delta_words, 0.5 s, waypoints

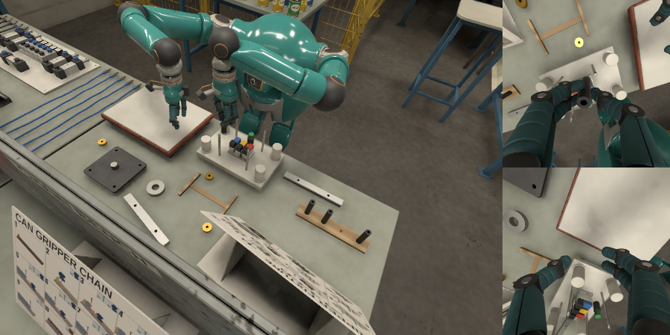R -196 610 672, -1 100 1, 3 -1 100, 45, tips 0 -31 146, 12 31 147, -12 31 147. L -37 540 605, 0 100 0, -56 0 83, 7, tips 0 13 145, 12 -11 147, -12 -11 147. Base. Camera 765, 7 79 61, 100 -8 0

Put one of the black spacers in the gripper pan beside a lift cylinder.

R right 0t500500500i500500500m500501500 L left 14 down 17 away 9 cw 6 close 7t500493498i500504498m500506498 B500500500
